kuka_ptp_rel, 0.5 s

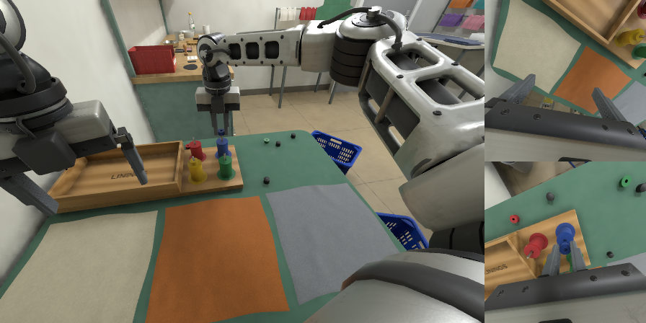R joints 106 29 -111 68 -72 83 60, 557 -203 113, 0 0 -100, -42 -91 0, 20. L joints 150 13 -136 109 -34 61 -125, 370 70 195, 0 0 -100, 0 -100 0, 110. Torso joints 330. Base. Head -28 42. Camera 114 -39 409, 66 -35 -67, -47 -88 0

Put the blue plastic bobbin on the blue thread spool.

R: PTP_REL {A1 -1.22, A2 0.02, A3 -0.30, A4 0.24, A5 -0.62, A6 -1.33, A7 0.22}
R: GRIP(0.0)
